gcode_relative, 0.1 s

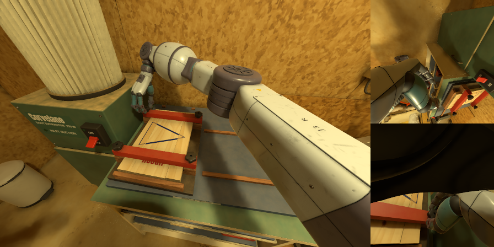R 798 198 906, -1 0 -100, -86 51 1, 27, tips 21 34 153, 30 81 155, 5 83 154. L 296 474 912, 51 -86 0, 0 0 100, 45, tips 21 -25 153, 30 -90 154, 6 -90 155. Base. Head 0 40. Camera 259 0 1254, 77 0 -64, 0 -100 0

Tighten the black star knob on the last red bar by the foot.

T1 G91 G1 X0.0 Y0.0 Z0.0 A0.0 B0.0 C0.0 S11.5
T1 M100 (thumb) 0.5 6.1 -3.2
T1 M100 (index) -0.1 -4.2 -2.2
T1 M100 (middle) 0.5 -2.2 -1.2
T2 G91 G1 X0.0 Y0.0 Z0.0 A0.0 B0.0 C0.0 S45.3
